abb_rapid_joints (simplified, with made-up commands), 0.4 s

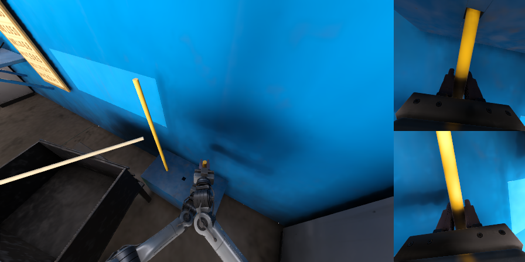R joints 28 0 -69 80 40 -33 20, 583 142 310, 91 32 -25, -33 95 0, 26. L joints 5 1 -27 57 24 10 14, 583 134 79, 97 -3 -26, 3 100 0, 26. Torso joints 161. Base. Head 24 47. Camera 232 32 954, 62 28 -73, 41 -91 0
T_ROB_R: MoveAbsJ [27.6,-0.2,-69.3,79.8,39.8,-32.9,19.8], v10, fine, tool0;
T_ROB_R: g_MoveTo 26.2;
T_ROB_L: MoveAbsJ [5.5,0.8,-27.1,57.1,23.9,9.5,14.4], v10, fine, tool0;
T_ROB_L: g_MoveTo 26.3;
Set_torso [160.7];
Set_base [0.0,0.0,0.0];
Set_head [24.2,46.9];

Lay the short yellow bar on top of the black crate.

T_ROB_R: MoveAbsJ [32.0,0.0,-67.7,90.6,42.0,-44.3,13.3], v300, fine, tool0;
T_ROB_R: g_MoveTo 0.0;
T_ROB_L: MoveAbsJ [0.4,6.6,-29.5,80.3,25.4,-5.6,11.2], v300, fine, tool0;
T_ROB_L: g_MoveTo 0.0;
Set_torso [162.0];
Set_base [-0.1,0.1,0.0];
